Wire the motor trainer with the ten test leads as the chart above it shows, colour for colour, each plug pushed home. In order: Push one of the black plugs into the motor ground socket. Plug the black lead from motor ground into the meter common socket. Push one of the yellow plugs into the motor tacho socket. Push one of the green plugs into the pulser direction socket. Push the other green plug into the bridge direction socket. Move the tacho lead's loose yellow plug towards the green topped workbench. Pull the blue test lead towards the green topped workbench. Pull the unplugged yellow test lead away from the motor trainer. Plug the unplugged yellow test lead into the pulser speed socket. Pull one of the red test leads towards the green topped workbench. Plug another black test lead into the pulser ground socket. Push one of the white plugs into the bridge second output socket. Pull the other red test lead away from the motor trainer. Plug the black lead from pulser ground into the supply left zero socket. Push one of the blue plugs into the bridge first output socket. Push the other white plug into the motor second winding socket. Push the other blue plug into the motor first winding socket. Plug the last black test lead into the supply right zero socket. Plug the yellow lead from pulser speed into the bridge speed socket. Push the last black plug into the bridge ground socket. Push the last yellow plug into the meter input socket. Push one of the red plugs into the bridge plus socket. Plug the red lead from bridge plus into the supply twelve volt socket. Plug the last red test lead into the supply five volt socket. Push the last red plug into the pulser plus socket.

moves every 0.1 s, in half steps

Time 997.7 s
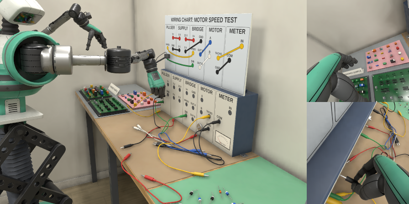C519 R508601576507592540537535414000t515537624i516558625m507545563r490543556l478542551e465543501 L417542620500600500430500428096t515512623i521394624m504394625r487393622l472396602e328532628

hold
hold
R497498498
R491498495
R483500490
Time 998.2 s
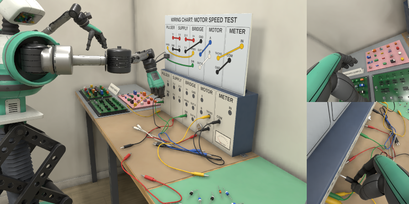C519 R507601576507591540537535414000t516537624i516558625m507545563r490543556l478542551e465543501 L417542621500600500430500428096t515512623i521394624m504394625r487393622l472396602e328532628

R475500487e507494481
R475500487
R480498490
hold
hold
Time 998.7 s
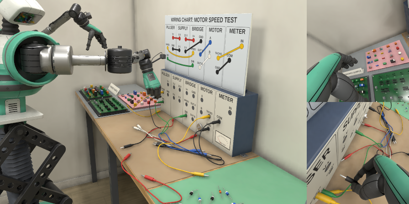C519 R503601573507591540537535414000t516537624i516558625m507545563r490543556l478542551e466542496 L417542621500600500430500428096t515512623i521394624m504394625r487393622l472396602e328532628

hold
hold
R510498503
R518496509
R523496512
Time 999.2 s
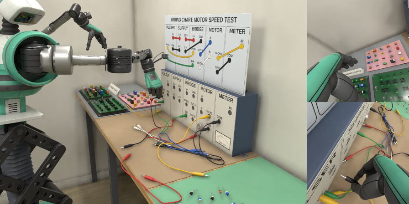C519 R505600575507591540537535414000t516537624i516558625m507545563r490543556l478542551e466542498 L417542621500600500430500428096t515512623i521394624m504394625r487393622l472396602e328532628

R522498511
R516498508
R510498506
R507498504
hold
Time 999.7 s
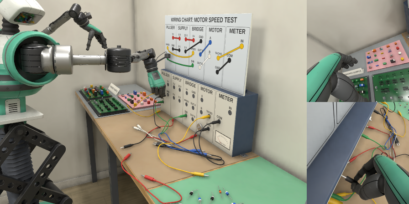C519 R509600576507591540537535414000t516537624i516558625m507545563r490543556l478542551e465542501 L417542621500600500430500428096t515512623i521394624m504394625r487393622l472396602e328532628

R500500500
Rt500507498i501491497
hold
R503498499
R504498500
R503500502502500497500
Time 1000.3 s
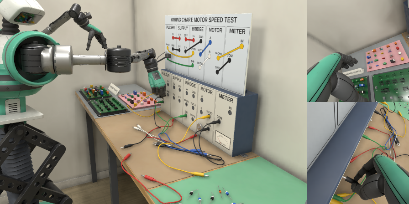C519 R509600576507591540536535414000t515536624i516557625m507545563r490543556l478542551e464542502 L417542621500600500430500428096t515512623i521394624m504394625r487393622l472396602e328532628

R500502504505500491500
R498506503505500487500
R499508502504500489500
R502506501502500492500
hold
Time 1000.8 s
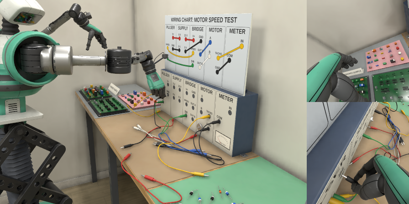C519 R509602577515589543539535415000t515537624i516557625m507545563r490543556l478542551e465543499 L417542620500600500430500428096t515512623i521394624m504394625r487393622l472396602e328532628

hold
Rt502506498i501493497
R502500501t502504499i501494498
R503500502t502503499i501496499m500500502r500499501l500500501
R505500503t502502499m500500503r500499502l500499502
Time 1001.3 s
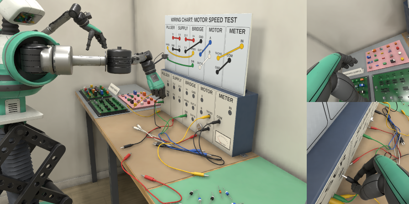C519 R509602577515589543539534415000t515536624i516558625m507545563r490543556l478542551e465543499 L417542621500600500430500428096t515512623i521394624m504394625r487393622l472396602e328532628

R507500504i500497499m500499504r500499503l501499503
R507500504t501501500m500499504r500499503l501499503
Ri500498499r500499503l501499503
Rt501501500m500500503r500499503
R501500503
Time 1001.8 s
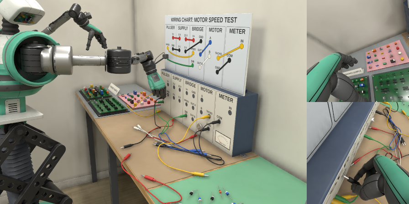C519 R511602577515589543539534415001t515535624i516558625m507543569r490541561l479540555e465543500 L417542621500600500430500428096t515512623i521394624m504394625r487393622l472396602e328532628

Rl500500501
Rt501503499i500496499m500500501r500500501l500500501
R500496500498502503500t502511497i502487496
R501494498498504508500t503521492i504478491m500500498r500501498l500500499
R503492499497504510500t504526488i505473487m500500497r500500497l500501498
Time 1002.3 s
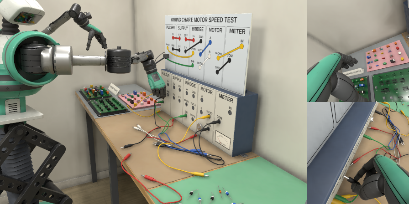C519 R510601577513590542537535414000t515537624i516557625m507544570r490541562l479540556e465543501 L417542621500600500430500428096t515512623i521394624m504394625r487393622l472396602e328532628

R503490499497502510500r500500497
R504490500496502507500t504525489m500500497r500500497l501501498
R508492502t503518493i503479491m500500497l501501498
R510496503499502502500t502513496i502484494r499501498l500501498
R509500505t500505499i500495498m500501500r499501500l500500499
